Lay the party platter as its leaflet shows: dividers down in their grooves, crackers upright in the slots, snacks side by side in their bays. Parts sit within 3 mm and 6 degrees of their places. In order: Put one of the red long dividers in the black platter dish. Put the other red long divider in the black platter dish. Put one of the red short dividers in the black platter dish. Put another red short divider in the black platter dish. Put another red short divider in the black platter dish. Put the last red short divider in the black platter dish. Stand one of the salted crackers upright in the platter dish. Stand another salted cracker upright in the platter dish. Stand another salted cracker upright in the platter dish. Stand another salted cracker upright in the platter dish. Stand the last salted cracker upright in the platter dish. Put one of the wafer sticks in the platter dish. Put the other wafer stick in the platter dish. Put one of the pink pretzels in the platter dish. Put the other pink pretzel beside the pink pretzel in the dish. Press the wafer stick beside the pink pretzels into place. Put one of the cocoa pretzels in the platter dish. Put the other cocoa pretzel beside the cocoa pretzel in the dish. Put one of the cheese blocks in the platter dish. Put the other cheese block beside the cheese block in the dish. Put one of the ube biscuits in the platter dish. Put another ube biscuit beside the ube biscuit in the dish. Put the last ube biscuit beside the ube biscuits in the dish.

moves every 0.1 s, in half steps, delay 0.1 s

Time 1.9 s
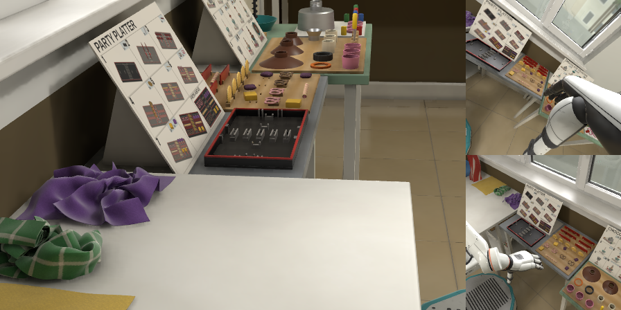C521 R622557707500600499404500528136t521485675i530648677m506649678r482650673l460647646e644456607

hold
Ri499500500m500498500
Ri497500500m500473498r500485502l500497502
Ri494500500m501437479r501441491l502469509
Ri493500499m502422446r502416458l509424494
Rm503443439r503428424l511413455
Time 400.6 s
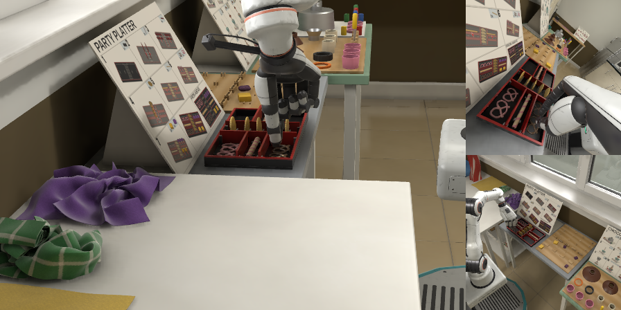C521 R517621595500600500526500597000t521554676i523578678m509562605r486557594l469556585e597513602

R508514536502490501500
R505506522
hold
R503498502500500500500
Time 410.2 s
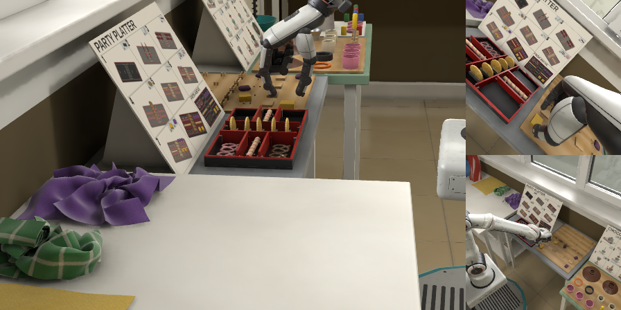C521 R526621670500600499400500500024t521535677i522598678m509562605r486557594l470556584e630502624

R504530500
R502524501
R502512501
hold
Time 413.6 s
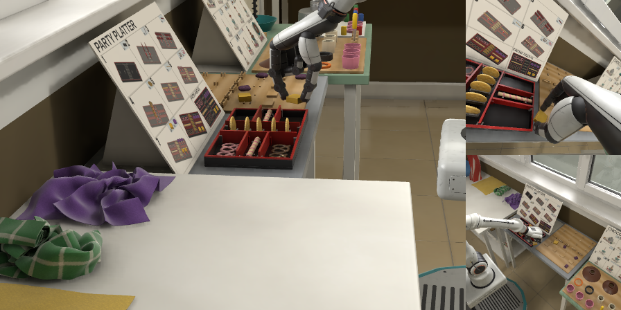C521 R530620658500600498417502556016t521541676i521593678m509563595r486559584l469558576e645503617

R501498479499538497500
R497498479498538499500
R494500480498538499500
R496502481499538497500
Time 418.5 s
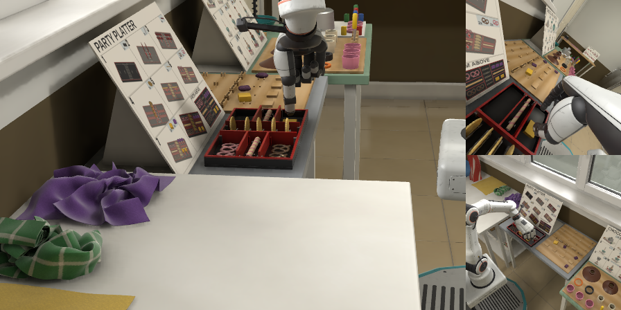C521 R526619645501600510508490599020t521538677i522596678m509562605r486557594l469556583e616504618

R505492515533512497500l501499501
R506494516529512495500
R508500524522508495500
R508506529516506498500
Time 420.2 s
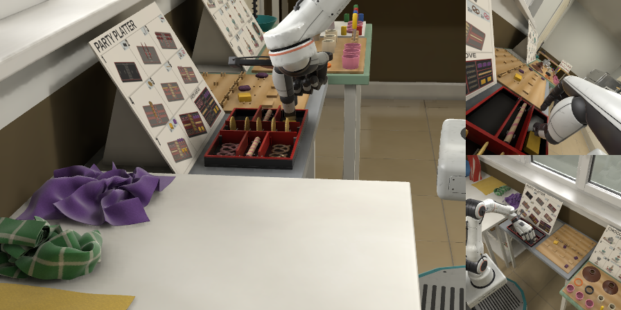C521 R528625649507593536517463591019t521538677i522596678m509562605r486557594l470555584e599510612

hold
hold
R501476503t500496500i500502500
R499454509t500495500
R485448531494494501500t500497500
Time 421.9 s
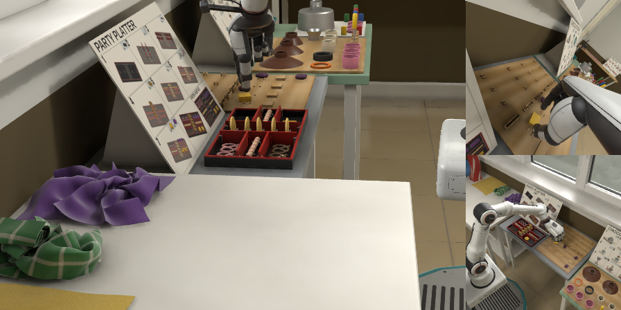C521 R502620691502600500490500599023t521535677i522598678m509562605r486557594l470555584e599511631

R501498498
hold
hold
hold
hold
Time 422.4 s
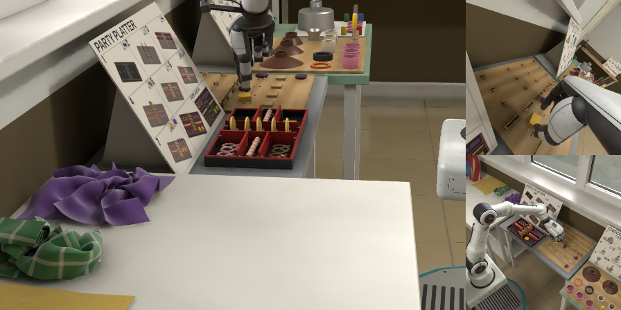C521 R502620691501600500490500600023t521535677i522598678m509562605r486557594l470555584e599511631

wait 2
R503498499
hold
R501498498
hold
R503502499
R504516500
R504528500
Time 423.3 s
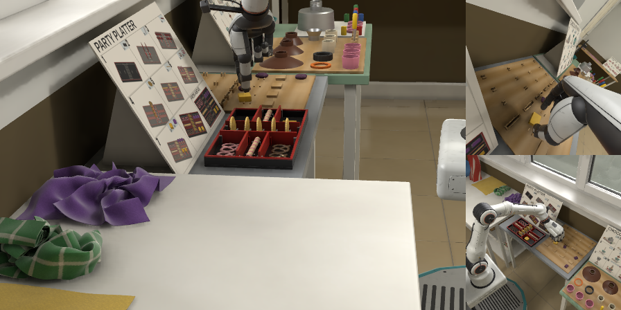C521 R502620691501600501490500600023t521535677i522598678m509562605r486557594l470555584e599511631

R503530499
R502522501
R502510501
hold
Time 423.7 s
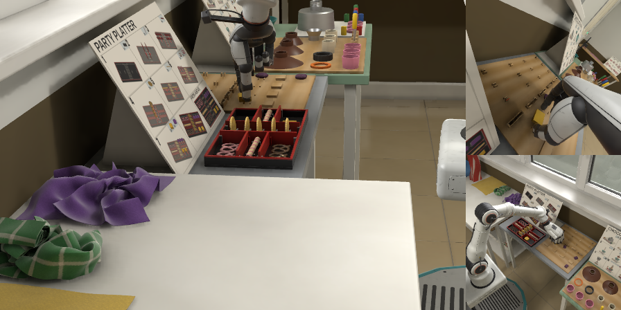C521 R502626691501600500490500600023t521535677i522598678m509562605r486557594l470555584e597512632

hold
Rt500505500i499495500
hold
Rt500505500i499494500
Rt500505500i500494500
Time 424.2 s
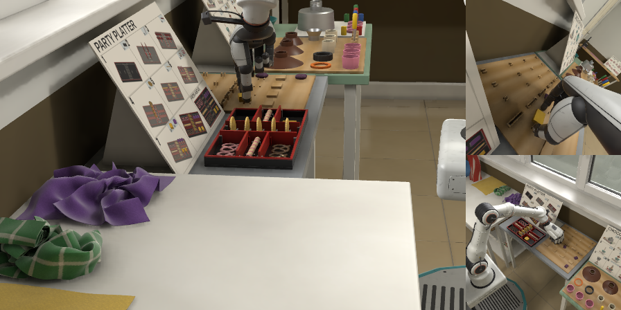C521 R502626691501600500490500600019t521538677i521595678m509562605r486557594l470555584e597512632

Rt500501500i501493500
Rt501502499i501496499
Rt501505499i501494498m500500496r500501496l500501497
Ri500496498m500499495r500500496l501500496
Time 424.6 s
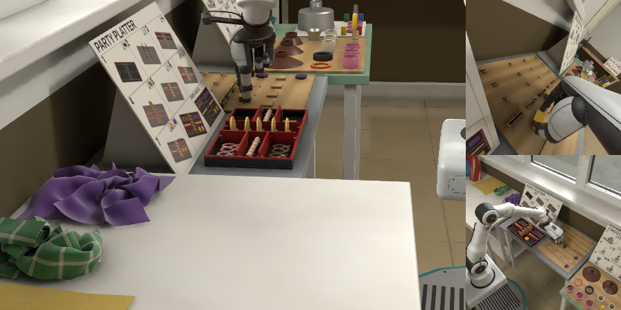C521 R502626691501600501490500600016t521539677i522591679m509562605r486557594l470555584e597512632

Rt500509499i500494499m500500495r500500496l501501496
Rt500507499m500500495r500500496l501501496
R503494499
R503488499m500500496r500501496l500501497
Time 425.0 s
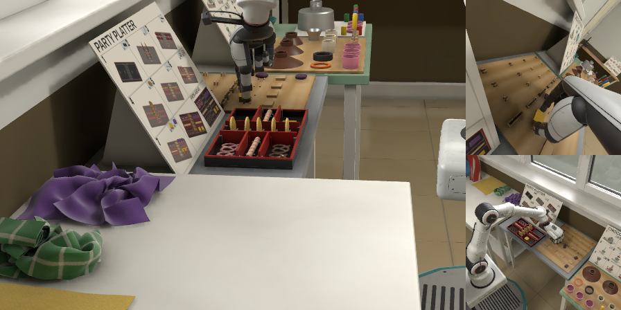C521 R502626691501600500490500600015t521540677i521591679m509562600r486557589l470556580e597512632

R502476497m500501496l500501498
R505462492
R518458471500504500500r499502498
R537466443500512500500
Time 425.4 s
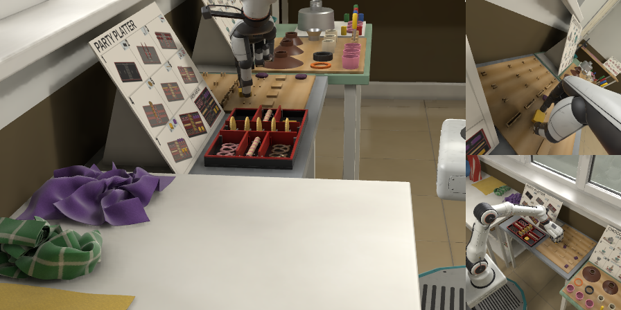C521 R502622690501600501490500600016t521540677i521591679m509563595r486558585l470558577e599511631

R548478422500516500500
R553490410500518500500
R554500409498518499500
R556502410497518498500
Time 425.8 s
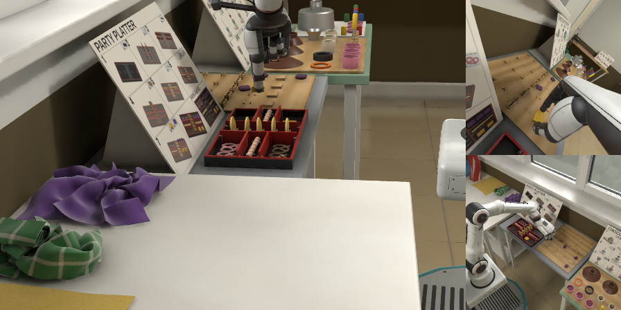C521 R511616675500600501501499600016t521540677i521591679m509563594r486559584l469558576e608507625

R554502413498518496500
R551506417498518496500
R544512428497514498500
R535516446497508498500
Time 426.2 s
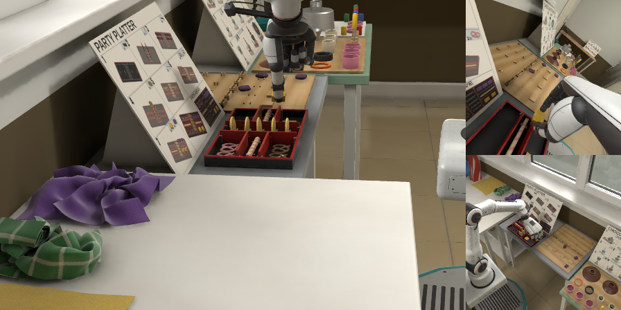C521 R523617656500600502515498599016t521540677i521591679m509563594r486559584l469558576e614505621

R522514466
hold
R504502498
hold
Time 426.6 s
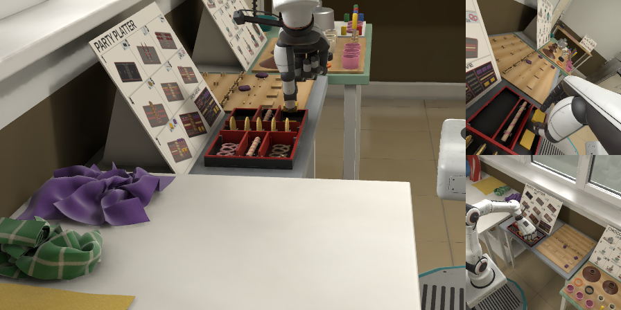C521 R527620648500600501518499598016t521540677i521591679m509563594r486559584l469558576e616504619

hold
hold
R500508500499502497500
R500516500499504494500
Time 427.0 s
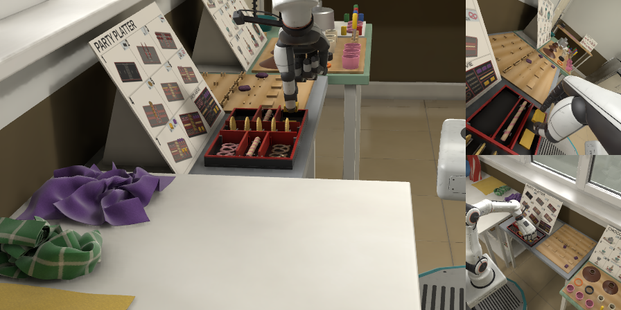C521 R527620648501600501518499598016t521540677i521591679m509563594r486559584l469558576e616504619

R502518501
R502512501501502498500
R502506501
hold
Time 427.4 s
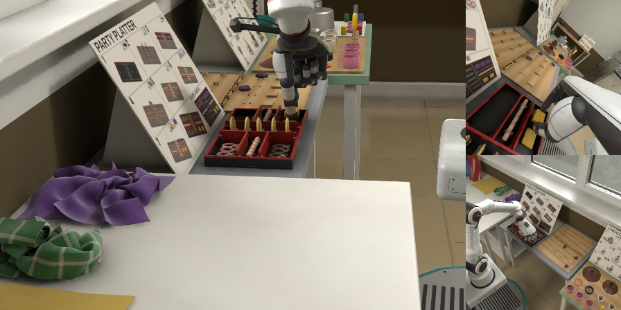C521 R528623648504600500520499598016t521540677i521591679m509563594r486559584l469558576e612505619

hold
Rt501505499i501495499
Rt500502500i500498500
Rt500499500i500501500
Rt500499500i500501500
Rt500498500i500502500
Rt500498500i499503500
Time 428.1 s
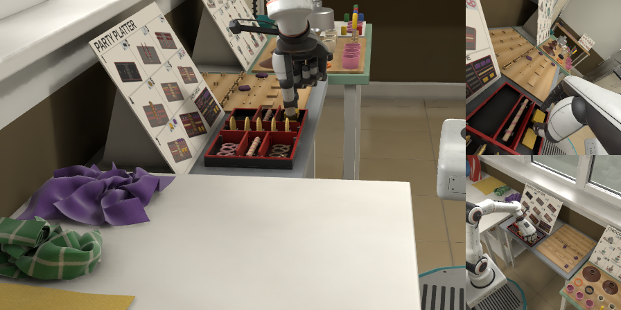C521 R528623648504600501520499598018t521539677i521592679m509563594r486559584l469558576e611505619

Rt500496500i499504500
Rt500498500i499505500
Ri499505500
Ri499505500
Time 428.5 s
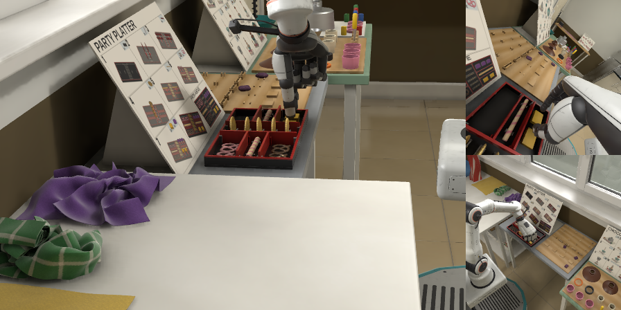C521 R527623648504600501520499598022t521535677i521594678m509563594r486559584l469558576e611505619

R502496501i499505500
R502484501i499506500
R502468501
R502460501t500501500i500501500m500500503r500499502l500499502
R502460501i501497500m500499507r500498504
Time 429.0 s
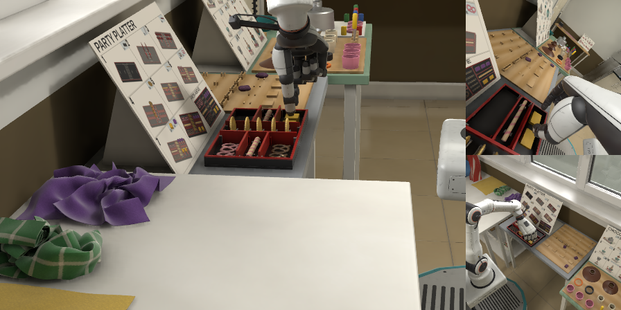C521 R527620648504600501520499598025t521536677i520600678m509563594r486559584l469558576e613505619

R502466501t500502499i501496500r500497505l500499502
R502476501i500496500m499499507r500498505l500500502
R502490501i500497500m499500503r500500503l501500502
Rm499500503r500500503l501500502
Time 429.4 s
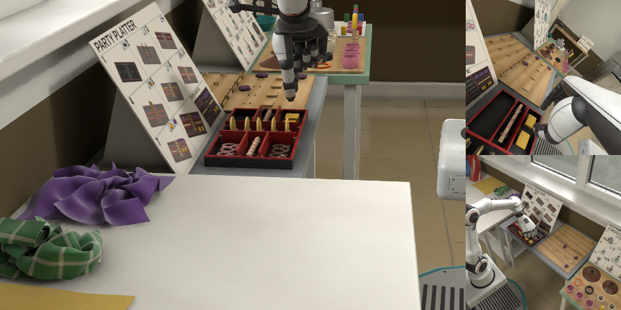C521 R528613648503600501520499598020t521537677i521597678m509562601r486556589l469557579e617504619

Rm500501503r500500503l501500502
Rr500500503l500500502
Rr500501502l500500502
Rt500495501i499507501
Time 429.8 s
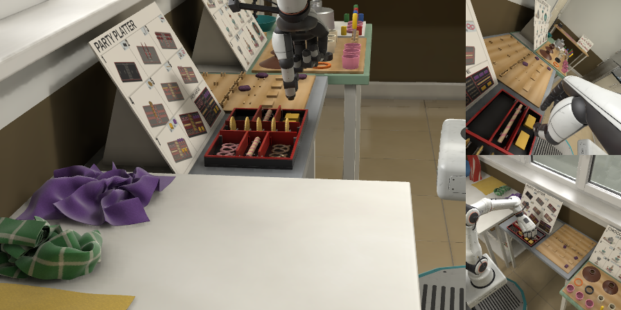C521 R528613648504600501520499598020t521538676i521596678m509562605r486556593l469557582e617504619

Rt500479504i499525503l501499501
Rt500464503i499540501l501499501
Rt500455498i500539498l501499501
Rt500467495i501528495l501499501
